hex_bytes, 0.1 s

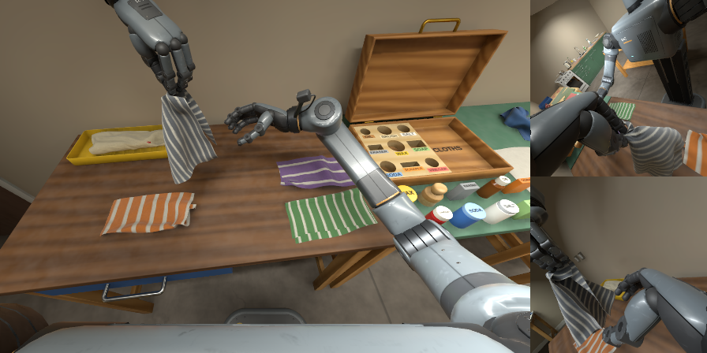R -73 339 412, -84 35 -42, -45 0 89, 59, tips 17 9 123, 27 84 124, 6 85 124, -16 85 121. L -185 207 391, 0 100 1, -86 0 51, 0, tips 16 -34 124, 24 -50 125, 6 -50 126, -13 -48 121. Base. Head 0 52. Camera 1414, 0 79 62, 100 0 0

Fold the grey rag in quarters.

80580380080680C7FA60B800800800800800800800800800800800800800800800800800800FFF800800800800800800800800800800800800800800800800800
